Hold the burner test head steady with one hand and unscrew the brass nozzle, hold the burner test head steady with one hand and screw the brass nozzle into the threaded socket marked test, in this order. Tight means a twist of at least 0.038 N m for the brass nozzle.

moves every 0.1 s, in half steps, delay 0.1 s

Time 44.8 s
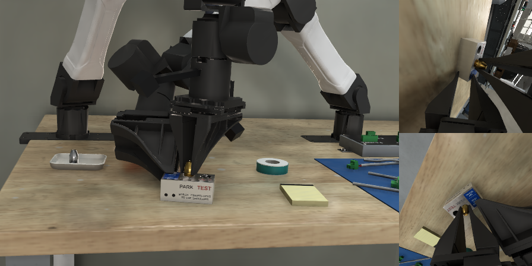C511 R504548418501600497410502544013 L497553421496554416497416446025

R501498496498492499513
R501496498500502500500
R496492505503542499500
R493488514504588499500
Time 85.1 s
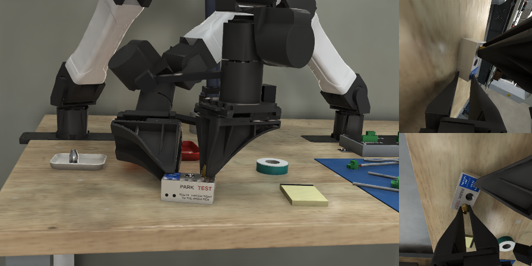C511 R510548418502600498460502592013 L497552421496554416497416446025

R505500523509692499500
R510500519508692496500
R516498514508692495500
R521498506505692491500
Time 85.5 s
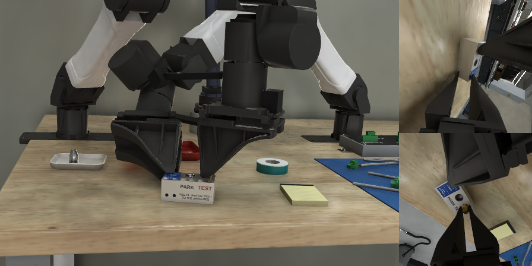C511 R510548418503600498543501590013 L497552421496554416497416446025

R526498499505692487500
R528496493505694487500
R529496489504694484500
R531496486504694484500
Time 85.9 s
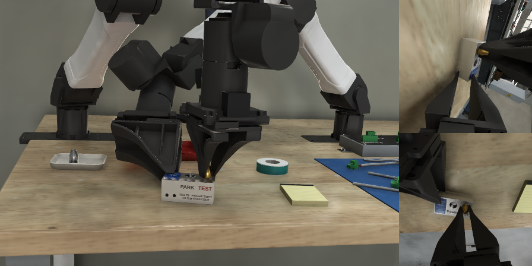C511 R510548418503600497596498527013 L497552421496554416497416446025

R530496483504694484500
R528496480504696482500
R525496479506694483500
R522496480505680485500
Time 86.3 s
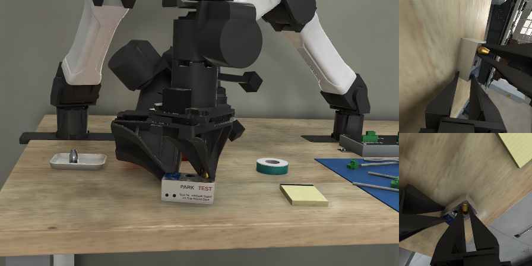C511 R509548418503600497589496454013 L497552421496554416497416446025

R519496483505656487500
R513496492504616489500
R508498501503576492500
R508498503
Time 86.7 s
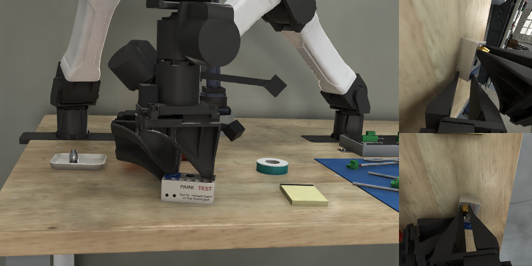C511 R510548419503600498529497404013 L497552421496554416497416446025

hold
hold
R508496503501504496518
R506494502501494498500
